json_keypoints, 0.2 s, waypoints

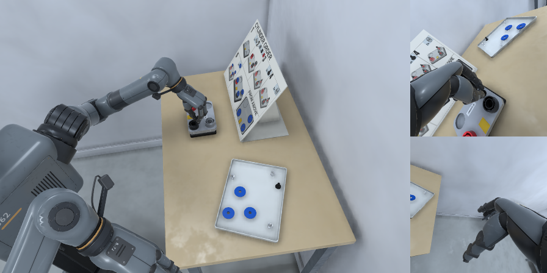R 505 -3 309, 0 0 -100, 100 0 0, 96, tips 17 -13 122, 29 106 123, 6 107 125, -18 107 121. L 294 551 95, 1 -1 -100, -100 -9 -1, 0, tips 17 -40 124, 24 -56 125, 6 -50 125, -13 -41 59. Base. Camera 725 -72 915, -34 53 -78, 89 45 -9
{"right": {"points": [504.6, -3.0, 429.3, 446.5, -2.8, 309.3, 562.5, -2.9, 309.2], "thumb": [16.9, -12.7, 121.9], "index": [29.1, 106.0, 123.5], "middle": [5.6, 107.0, 124.6], "ring": [-18.0, 106.8, 121.1]}, "left": {"points": [293.3, 552.4, 214.9, 284.5, 550.5, 94.8, 304.4, 552.3, 95.0], "thumb": [16.6, -39.7, 123.8], "index": [24.3, -56.4, 124.9], "middle": [5.6, -50.2, 124.8], "ring": [-13.4, -41.3, 59.2]}, "base": [0.0, 0.0, 0.000]}

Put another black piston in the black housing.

{"right": {"points": [505.0, -3.1, 429.1, 447.0, -3.0, 309.1, 563.0, -3.1, 309.0]}, "left": {"points": [282.7, 561.6, 214.7, 273.2, 560.4, 94.7, 293.1, 562.1, 94.7], "thumb": [17.6, -45.9, 122.0], "index": [24.3, -51.6, 123.3], "middle": [5.6, -49.1, 124.3], "ring": [-13.3, -41.4, 59.2]}, "base": [0.1, 0.1, 0.000]}
